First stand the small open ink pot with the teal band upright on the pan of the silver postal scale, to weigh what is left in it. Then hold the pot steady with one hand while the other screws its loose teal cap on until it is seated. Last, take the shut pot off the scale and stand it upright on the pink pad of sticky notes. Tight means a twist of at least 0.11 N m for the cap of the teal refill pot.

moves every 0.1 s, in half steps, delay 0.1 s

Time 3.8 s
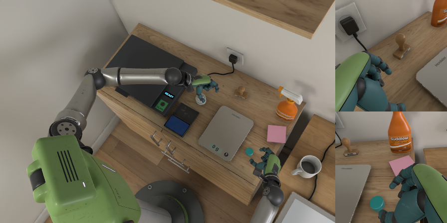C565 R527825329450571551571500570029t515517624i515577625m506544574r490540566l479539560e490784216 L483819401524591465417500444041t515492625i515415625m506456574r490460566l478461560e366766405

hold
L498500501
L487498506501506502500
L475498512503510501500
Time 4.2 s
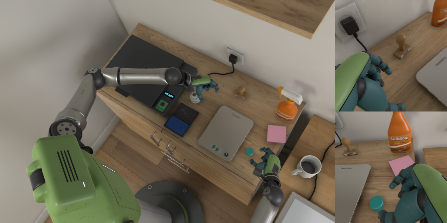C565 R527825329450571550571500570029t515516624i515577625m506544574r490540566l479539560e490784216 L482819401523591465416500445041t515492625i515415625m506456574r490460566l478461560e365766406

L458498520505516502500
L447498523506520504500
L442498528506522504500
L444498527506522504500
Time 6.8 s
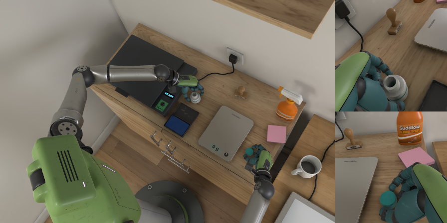C565 R521834336450571550571500570021t515522624i515572625m506544574r490540566l479539560e487789221 L465829406511594468406500467033t515487625i515422625m506456574r490460566l478461560e354762407

Rt500504500i500496500 Lt500497500i500505500
Rt500504500i500496500 Lt500496500i500505500
Rt500499500i499500500 Lt500496500i500505500
Rt500504499i500496499m500500499r500500499l500500499 Lt501500500i500501500
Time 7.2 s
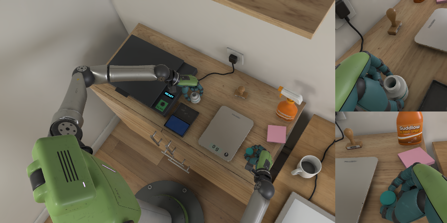C565 R521834336451571550571500570017t515525625i515570625m506544574r490540566l479539560e487789221 L465829406511594468406500467028t515484625i515426625m506456574r490460566l478461560e354762407

Rt501508498i501492498m500500497r500500497l501500497 Lt501496499i501504499r500500499l501500499
Lt501491498i501509498m500500497r500500497l501500497
Rt501508498m500500497r500500497l501501497 Lt500491499
Rm500500497r500500497l501501497 Lt500491499m500500497r500500497l501500497
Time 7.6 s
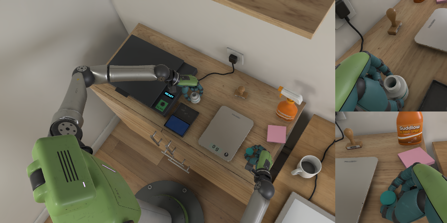C565 R521834336451571550571500570016t515526624i516569625m506544571r490540563l479539557e487789221 L465829406511594468406500467027t515483624i515427625m506456572r490460564l479461558e354762407

Rt500508499m500500497r500500497 Lm500500497r500500497l501500497
Ri500492499m500500497r500500497l500500498 Lm500500497
Rm500500497r500500497l500500498 Lm500500497r500500497l500500498
R500498500 L500496500m500500497r500500497l500500498
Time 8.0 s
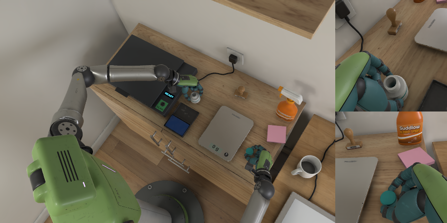C565 R521834336451571550571500570015t515526624i515569625m506544567r490540560l479540554e487789221 L465829406511594468406500467027t515483624i515427625m506456568r490460561l479461555e354762407

R500488500i501492498m500500497r500501497l500501498 L500478500
R502478499500498500500 L502458499m500500497r500499498l500499498e495478509
R503474501500490500500m500500497l500501498 L511440486e501474511
R501478502500480500500 L523434465m500500497r500499498
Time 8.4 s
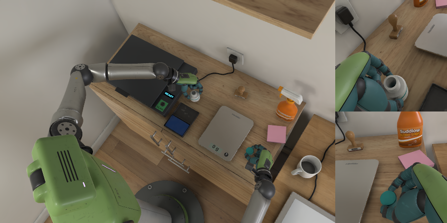C565 R521830336449571549569500572016t515526625i515569625m506544564r490541557l479541552e488787221 L465820404512594468406500467027t515483624i515427625m506456565r490460558l479460552e354759408

R500478504500476500500m500501498r499501499l500501499 L538454440
R498476505500474500500 L551478420m500499498r499499499l500499499
R495478507500472500500 L556494413
R490478511500470500500r500502499 L555498412
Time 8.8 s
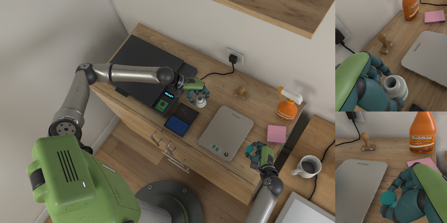C565 R521825336441571538554500584016t515526625i515569625m506545562r490542556l478542551e491785227 L475814388511594468406500467027t515483624i515427625m506455562r490459557l478459551e362762408

R487480515500472500500 L555500412r500498499
R485486516500472500500 L555502412e567528482
R484490517498472501500 L555504412e569526478
R484492517498472501500 L552510418
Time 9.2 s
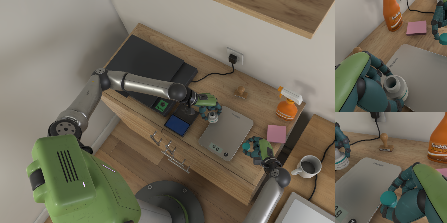C565 R517821339434571524534500594016t515526625i515569625m506545562r490543556l478542551e494782236 L487814369511594468406500467027t515483624i515427625m506455562r490457556l478459551e377768403

R484494517500474500500 L543526428
R485496516500478500500 L532542447
R486496513500482500500 L517544470
R491496509500488500500 L505536491499500498500
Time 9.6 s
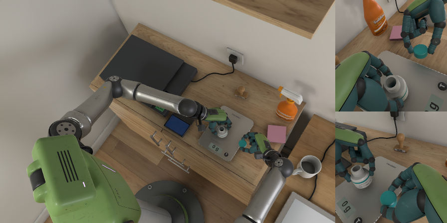C565 R514820342430571512517500598016t515526625i515569625m506545562r490543556l478542551e495780245 L494822357511594468406500467027t515483624i515427625m506455562r490457556l478459551e386775396

R495498504500494500500 L500520500
hold
hold
hold
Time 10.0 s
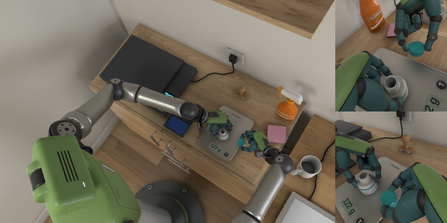C565 R513820343430571511515500599016t515526625i515569625m506545562r490543556l478542551e495779247 L494824357512594468406500467027t515483624i515427625m506455562r490457556l478459551e386776396

L498502501497500499500t501496500i501504500
Lt500501500i500501500
L499502503497500499500i500499500
L501502502495500498500t500502500i500499500
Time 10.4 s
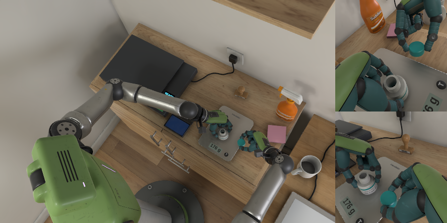C565 R513820343430571511515500599016t515526625i515569625m506545562r490543556l478542551e495779247 L494824357512593466406500467029t515485624i515426625m506455562r490457556l478459551e385777396

R499498503500496500500 L499500503489500496500t500502500i500498500
R497496504500492500500 L496498506485500496500t500503500i500497500
R494492505500490500500 L497500508481500493500t500506500i500491500m500501504r500501504l500500502
R494490505500486500500 L498500505479500492500t500505500m500502507l500501503
